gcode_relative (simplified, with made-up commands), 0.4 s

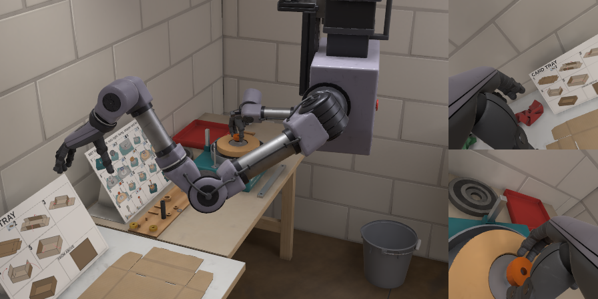R 443 -607 172, -1 -1 -100, 62 -78 1, 45, tips 14 16 124, 23 76 125, 5 76 125, -12 42 58, -27 39 53. L 593 425 527, 0 0 -100, -100 0 0, 96, tips 15 12 123, 26 -105 124, 5 -106 125, -16 -106 122, -40 -102 103. Base. Camera -55 1637 1202, 22 -88 -43, -97 -23 -1

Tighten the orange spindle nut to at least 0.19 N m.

T1 G91 G1 X-2.6 Y1.9 Z-0.7 A0.2 B-0.2 C40.4 S44.2
T1 M100 (ring) 0.2 -1.6 4.3
T1 M100 (little) 0.4 -1.3 4.5
